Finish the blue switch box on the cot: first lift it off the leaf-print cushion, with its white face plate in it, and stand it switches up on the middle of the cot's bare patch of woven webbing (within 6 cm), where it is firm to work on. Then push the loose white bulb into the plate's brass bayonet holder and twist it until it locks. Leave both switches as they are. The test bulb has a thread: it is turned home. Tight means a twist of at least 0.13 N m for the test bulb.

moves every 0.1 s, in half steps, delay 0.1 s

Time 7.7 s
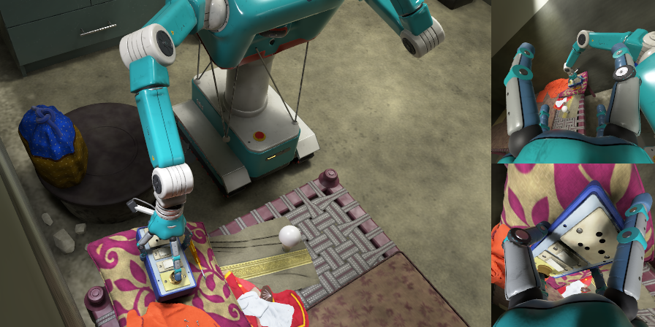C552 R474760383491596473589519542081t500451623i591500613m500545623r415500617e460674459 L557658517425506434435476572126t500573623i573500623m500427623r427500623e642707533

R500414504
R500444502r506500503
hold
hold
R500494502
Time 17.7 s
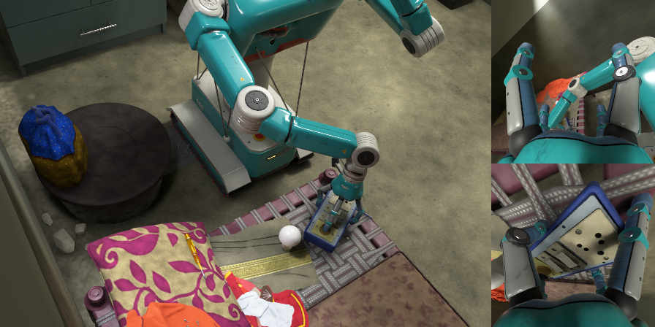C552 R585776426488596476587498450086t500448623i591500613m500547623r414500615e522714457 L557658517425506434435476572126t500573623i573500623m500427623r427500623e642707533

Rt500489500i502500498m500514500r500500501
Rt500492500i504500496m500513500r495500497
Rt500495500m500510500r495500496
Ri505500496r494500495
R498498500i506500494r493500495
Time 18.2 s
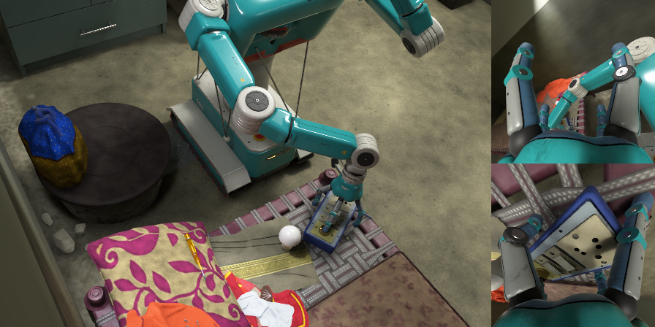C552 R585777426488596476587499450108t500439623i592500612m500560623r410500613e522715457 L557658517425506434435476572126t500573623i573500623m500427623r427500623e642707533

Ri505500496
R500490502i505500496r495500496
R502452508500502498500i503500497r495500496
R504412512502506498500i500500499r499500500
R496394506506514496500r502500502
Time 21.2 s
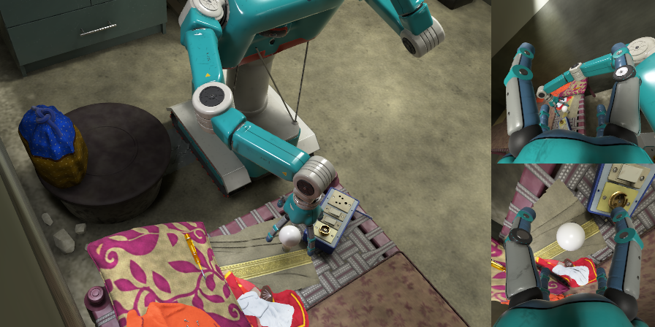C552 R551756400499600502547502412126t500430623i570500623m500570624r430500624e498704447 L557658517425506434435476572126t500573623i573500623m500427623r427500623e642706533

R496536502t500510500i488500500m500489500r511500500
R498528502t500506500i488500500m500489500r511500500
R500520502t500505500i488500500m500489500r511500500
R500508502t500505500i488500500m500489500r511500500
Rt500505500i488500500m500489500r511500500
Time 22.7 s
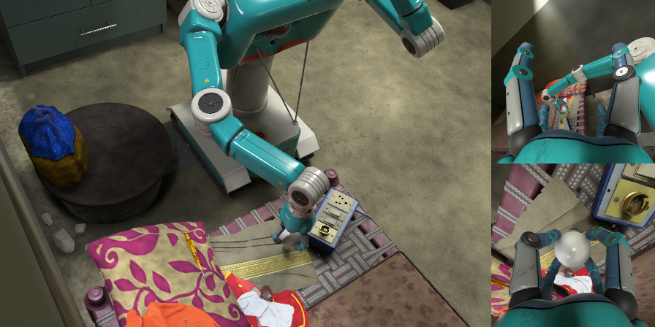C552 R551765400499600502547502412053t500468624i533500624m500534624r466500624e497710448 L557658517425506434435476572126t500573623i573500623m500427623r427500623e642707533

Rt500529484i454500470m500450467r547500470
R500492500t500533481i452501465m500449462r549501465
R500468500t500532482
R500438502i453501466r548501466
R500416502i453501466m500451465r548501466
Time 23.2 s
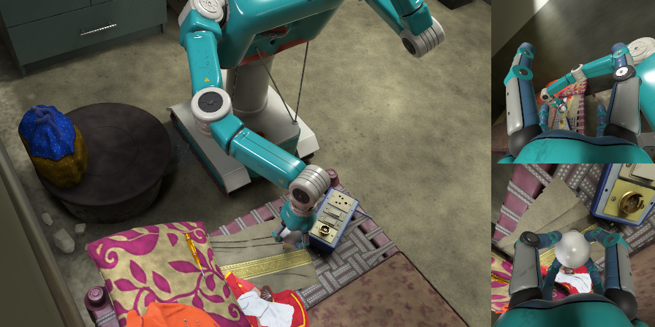C552 R551761400499600502547502412049t500469622i530500623m500531623r468500623e497709447 L557658517425506434435476572126t500573623i573500623m500427623r427500623e642707533

R500412500i453501466r548501466
R500442500t500531483i453501466r548501466
R498478502i453501466m500450464r548501466
Ri453502466r548502466
Ri453502466r548502466
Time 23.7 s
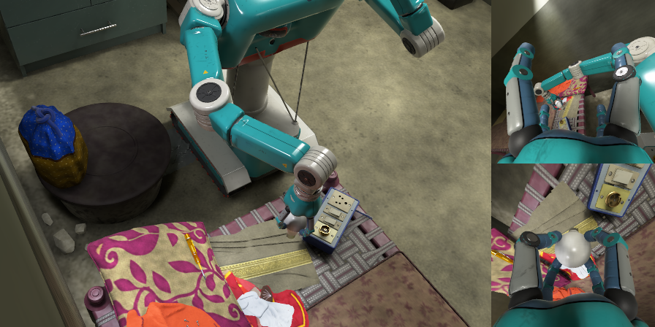C552 R551747400499600502547502412049t500469622i530500623m500531623r468500623e497701447 L557658517425506434435476572126t500573623i573500623m500427623r427500623e642707533

R506496504498502500500i453502466r548502466
R538496520490506496500i453502466r548502466
R572496536480512494500i453502466r548502466
R584498544476516494500i453503466r548503466e522504504
R582500542476516494500i453503466r548503466e530502506
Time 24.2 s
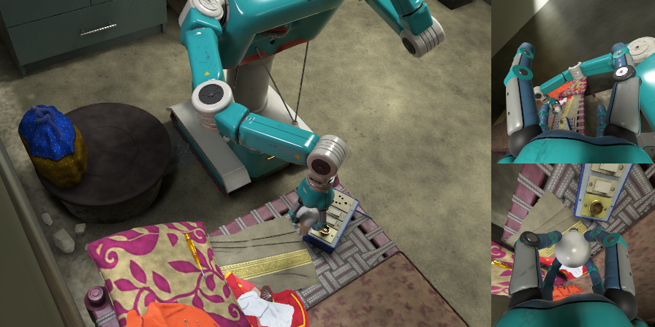C552 R561747405502600493541492409049t500469622i530500623m500531623r468500623e498703447 L557658517425506434435476572126t500573623i573500623m500427623r427500623e642707533

R566506534482512494500i453503466r548503466e530508506
R548514524490508496500i453503466r548503466
R524508514496504498500i453503466r548503466
Ri453503466m500451464r548503466
R498496500i453503466r548503466
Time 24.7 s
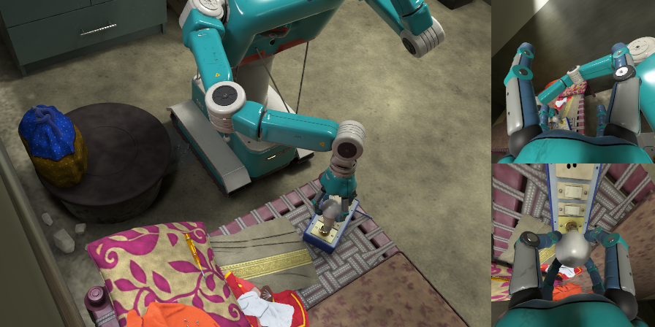C552 R574750412504598481532481407049t500469622i530500623m500531623r468500623e505704448 L557658517425506434435476572126t500573623i573500623m500427623r427500623e642706533

Ri453503466r548503466
Ri453503466r548504466
Ri453504466r548504466
R498500502t500530483i453504466r548504466
R496506502500500498500i453504466r548504466
R494510502i453504466r548504466
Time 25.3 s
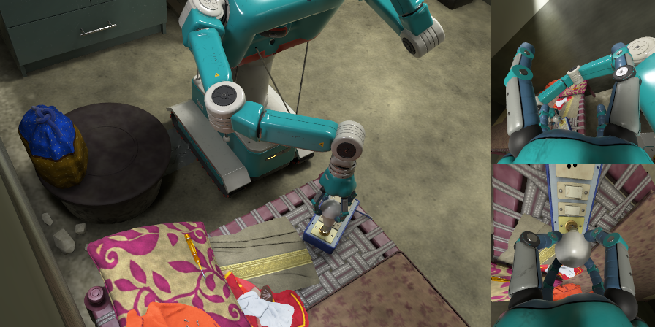C552 R574750412505598482533481407049t500469622i530500623m500531623r468500623e505705448 L557658517425506434435476572126t500573623i573500623m500427623r427500623e642706533

R496508502i453504466m500450463r548504466
R500504502t500530484i453504466r548504466
R500502504i453504466r548504466
R498500504502500500500i453504466m500451464r548504466
R498498504504500500500i453504466r548504466
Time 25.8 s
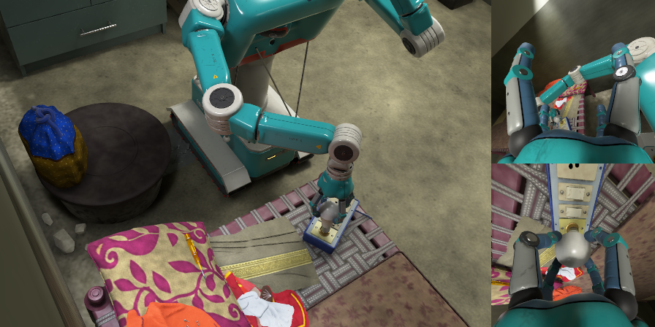C552 R574753412505598482532481407049t500469622i530500623m500531623r468500623e503706448 L557658517425506434435476572126t500573623i573500623m500427623r427500623e642707533

R500496500510500502500i453504466r548504466
R502496492518500504500i453504466r548504466
R504498486522500504500i453504466r548505466
R504504486524500506500i453505466r548505466
R502508490518500504500t500529485i453505466r548505466
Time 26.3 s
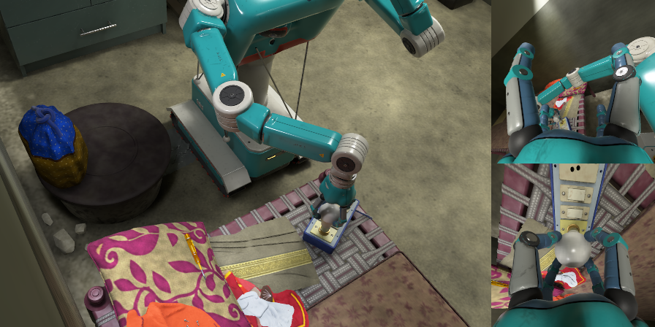C552 R574753410502600496533495406049t500469622i530500623m500531623r468500623e509705450 L557658517425506434435477572126t500573623i573500623m500427623r427500623e642706533

R500514496508500502500i453505466r548505466
R498516500i453505466r548505466
Ri453505467r548505467
Ri453505467r548505467
Ri453505467r548505467
Ri453505466r548505466
R498514502500502502500i453505466r548505466
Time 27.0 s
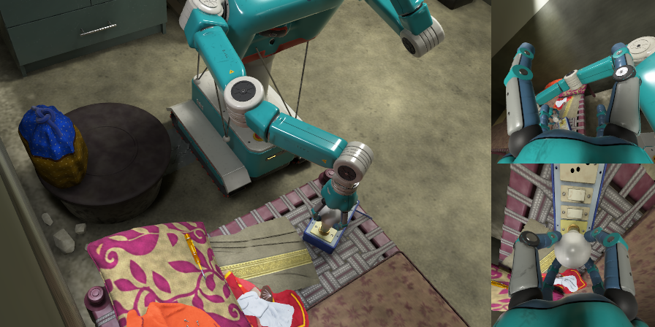C552 R574753409501600502533501405049t500469622i530500623m500531623r468500623e516703452 L557658517425506434435477572126t500573623i573500623m500427623r427500623e642707533

R498512502500510502500i453505466r548505466
R500510502500516500500i454505467r548505466
R500512502500516500500i454506467r548505466
R498506502500512500500i453506466r548506465
R498502502500508500500t500528485i453506466r548506466
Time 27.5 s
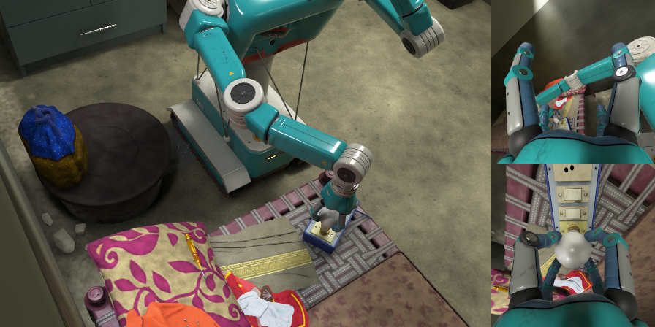C552 R574754409501600502523501403049t500469622i530500623m500531623r468500623e516704452 L557658517425506434435476572126t500573623i573500623m500427623r427500623e642707533

Ri453506466r548506466
R500504502t500528486i453506467r548506467
Ri453506467r548506467
Ri453506467r548506467
Ri453506467r548506467
R498504502500508500500i453506466r548506466
R498506502500522500500i453506466r548506466
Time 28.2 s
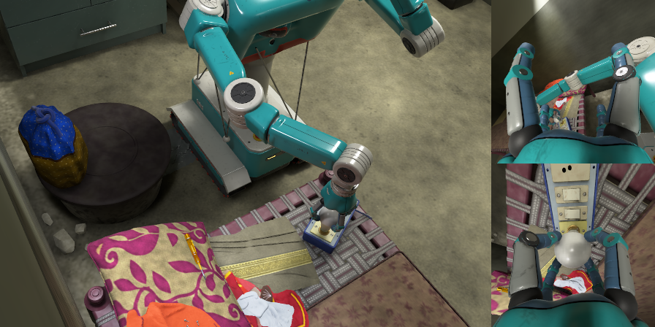C552 R574754409501600502520502402049t500469622i530500623m500531623r468500623e516704452 L557658517425506434435477572126t500573623i573500623m500427623r427500623e642707533

R498510502500532500500i453506466r548506466
R498512502500536500500i453506467r548506467
R498512502500536502500i453506467r548507467
R498512502500536502500t500527487i453507467r548507467
R498512502500536500500i453507467r548507467
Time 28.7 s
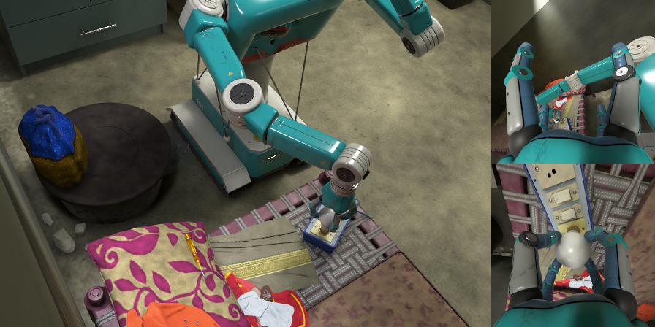C552 R574754409502600502493502400049t500469622i530500623m500531623r468500623e516705452 L557658517425506434435477572126t500573623i573500623m500427623r427500623e642707533

R498512502500536500500i453507467r548507467
R498512502500536500500i453507467r548507467
R498512502500536502500i453507467r548507467e498502500
R498512502500536502500i453507467r548507467
R498512502500536500500i453507466r548507466
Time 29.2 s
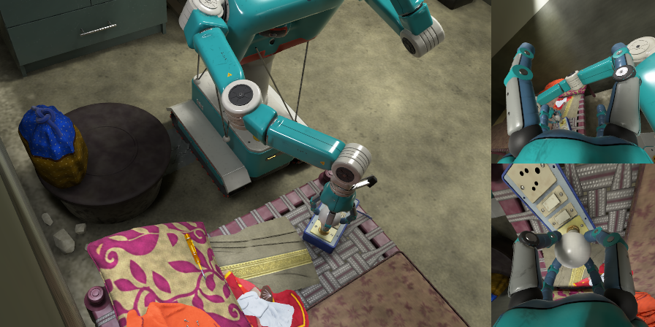C552 R574755409502600501461502408049t500469622i530500623m500531623r468500623e515705452 L557658517425506434435477572126t500573623i573500623m500427623r427500623e642707533

R498512502500528500500i453507467r548507467
Ri453507466r548507466
R498512500500506502500i453507466r548507466
Ri453507466r548507466
Ri454507467r548507467
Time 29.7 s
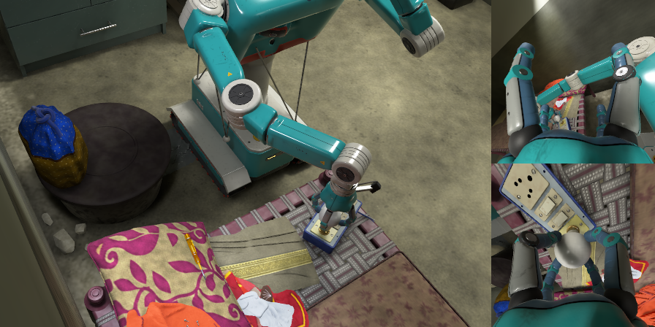C552 R575755409503600501445502416049t500469622i530500623m500531623r468500623e515705452 L557658517425506434435477572126t500573623i573500623m500427623r427500623e642707533

R496510500t500518493i463504481m500463481r538504481
R496508500t500504499i491502498m500490498r510502498
R496506500t500499500i501500500m500501500r499500500
R498502500t500498500i502500500m500502500r498500500
R498500500t500497500i502500500m500503500r497500500
Rt500495500i506500500m500506500r494500500
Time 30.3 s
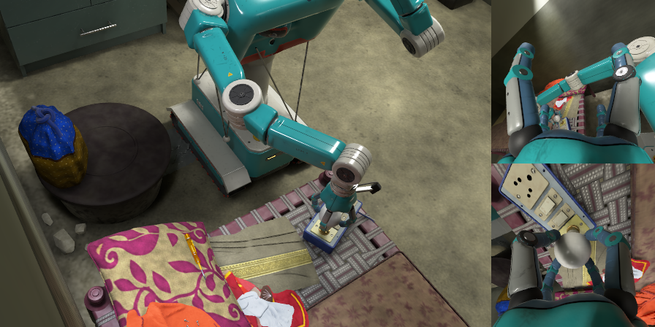C552 R574755409502600501445502417054t500466622i533500623m500534624r466500623e515705452 L557658517425506434435476572126t500573623i573500623m500427623r427500623e642707533

R498488502t500485501i516500500m500515500r486500500
R498466502t500478501i523500500m500521500r479500500
R498442504498500498500t500476501i524500500m500523500r477500500
R492428510492500494500t500486500m500516499
R484428518486500490500i508500499m500509499
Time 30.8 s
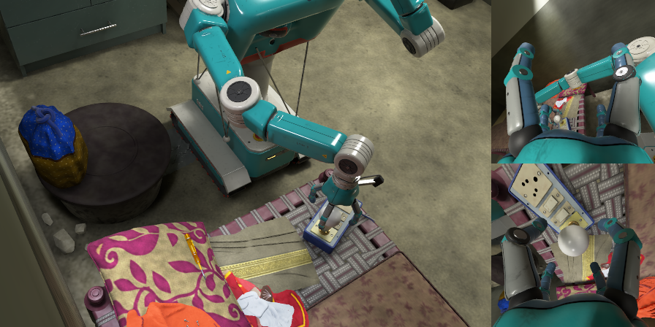C552 R574747410503600499444501417101t500442624i557500624m500556624r444500624e514703451 L557658517425506434435477572126t500573623i573500623m500427623r427500623e642706533

R476438528482500486500r497500499
R474448534478500482500t500499500e410498483
R472452536476500480500e414496486
R472452538476500482500e422496494
R470454540476500482500e428496498
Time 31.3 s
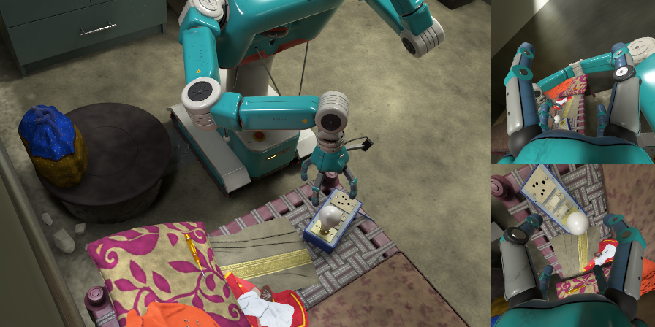C552 R568731418518596480444493418110t500438623i561500623m500561623r438500623e493701446 L557658517425506434435477572126t500573623i573500623m500427623r427500623e642707533

R474458534478500482500
R486478520
R496492506
hold
R500496502
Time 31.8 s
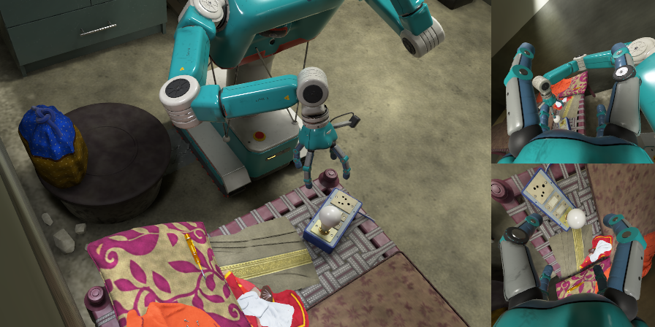C552 R563725423527591469443489419110t500438623i561500623m500561623r438500623e481700446 L557658517425506434435476572126t500573623i573500623m500427623r427500623e642707533

hold
hold
hold
hold
hold
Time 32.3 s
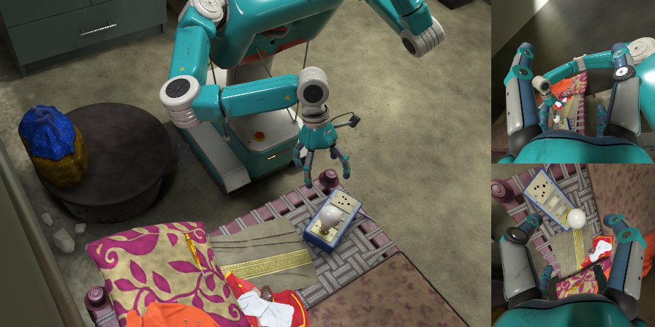C552 R563725423527591469443489419110t500438623i561500623m500561623r438500623e481700446 L557658517425506434435476572126t500573623i573500623m500427623r427500623e642706533

done
